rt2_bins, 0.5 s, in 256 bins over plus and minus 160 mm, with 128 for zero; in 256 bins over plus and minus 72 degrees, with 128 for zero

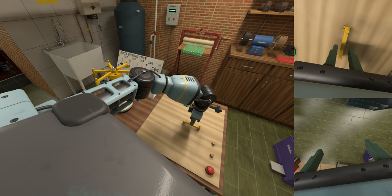R 366 -403 1197, 1 1 -100, 86 51 1, 110. L 560 72 889, 0 -1 -100, -99 -15 0, 28. Base. Head 39 44. Camera 106 52 1425, 56 46 -69, 63 -78 0

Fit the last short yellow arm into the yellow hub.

0 128 128 128 128 128 128 0 128 127 106 128 128 128 191 128 128 128 128 128
